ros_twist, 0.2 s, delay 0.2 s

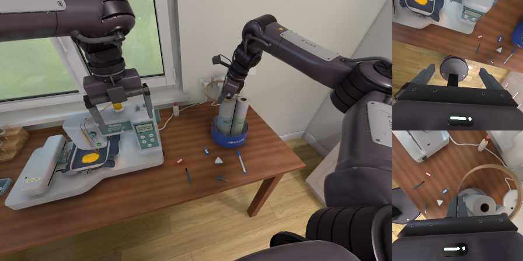R 610 -389 290, 31 20 -93, 75 -65 11, 3. L 512 -23 388, 0 0 -100, 0 -100 0, 110. Camera 131 -40 658, 66 -32 -68, -44 -90 0

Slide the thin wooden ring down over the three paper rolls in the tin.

right_twist: {linear: {x: -0.047, y: -0.088, z: -0.008}, angular: {x: -0.01, y: -0.01, z: 0.08}}
right_gripper: {position: 0.000}
left_twist: {linear: {x: 0.000, y: 0.000, z: 0.000}, angular: {x: 0.00, y: 0.00, z: 0.00}}
left_gripper: {position: 0.110}
